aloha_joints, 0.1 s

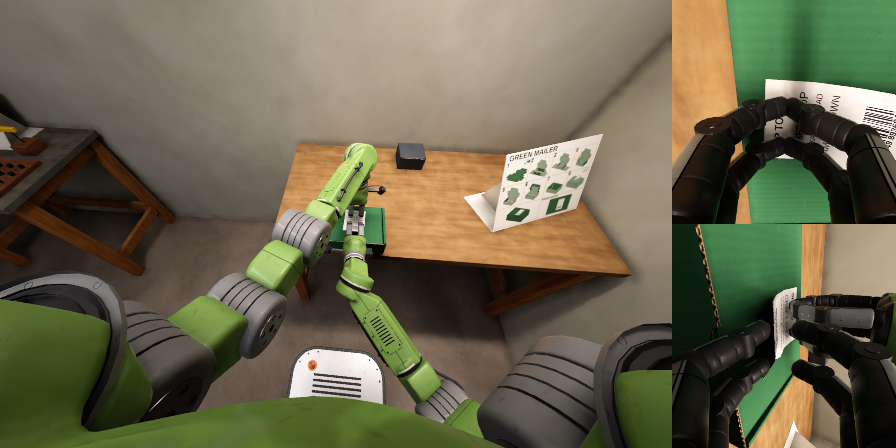R joints -39 -25 27 100 -28 -61 67, 521 -18 113, 90 2 -43, 43 0 90, 15, tips 19 -17 146, 18 14 146, -18 14 146, -18 -21 150. L joints -22 38 35 19 37 -112 58, 619 -22 90, 1 -2 -100, -100 0 -1, 0, tips 18 6 145, 18 -3 145, -18 -4 144, -18 5 145. Torso joints 728. Base. Camera 101 7 764, 56 5 -83, 9 -100 0
[-0.380, 0.656, 0.613, 0.340, 0.651, -1.948, 1.016, 0.00, 0.018, 0.006, 0.145, 0.018, -0.003, 0.145, -0.018, -0.004, 0.144, -0.018, 0.005, 0.145, -0.683, -0.432, 0.463, 1.742, -0.492, -1.069, 1.162, 0.12, 0.019, -0.017, 0.146, 0.018, 0.014, 0.146, -0.018, 0.014, 0.146, -0.018, -0.021, 0.150, 0.728, 0.000, 0.000, 0.000]

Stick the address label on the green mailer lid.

[-0.375, 0.661, 0.569, 0.342, 0.632, -1.905, 0.990, 0.00, 0.018, -0.020, 0.129, 0.018, 0.033, 0.119, -0.018, 0.032, 0.119, -0.018, -0.031, 0.119, -0.728, -0.474, 0.476, 1.785, -0.490, -1.144, 1.207, 0.20, 0.019, -0.020, 0.146, 0.018, 0.021, 0.147, -0.018, 0.021, 0.147, -0.018, -0.020, 0.146, 0.728, 0.000, 0.000, 0.000]
